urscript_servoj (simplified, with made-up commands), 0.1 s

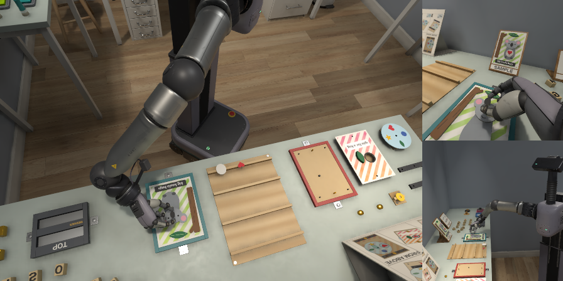R joints 104 72 -52 55 -77 83 105, 223 -648 849, 50 47 -73, 71 -71 3, 7, tips 13 26 104, 13 56 105, 5 37 61, -8 34 54. Torso joints 758. Base. Camera 357 -728 1526, -21 43 -88, 86 51 5
servoj([1.8099, 1.2631, -0.9080, 0.9672, -1.3420, 1.4543, 1.8393])
rq_move(232)
set_thumb([0.013, 0.026, 0.104])
set_index([0.013, 0.056, 0.105])
set_middle([0.005, 0.037, 0.061])
set_ring([-0.008, 0.034, 0.054])
set_torso([0.758])
set_base([0.000, 0.000, 0.0000])

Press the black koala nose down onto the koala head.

servoj([1.8017, 1.2714, -0.8882, 0.9585, -1.3558, 1.4521, 1.8340])
rq_move(234)
set_middle([0.005, 0.037, 0.060])
set_base([0.000, 0.000, 0.0001])
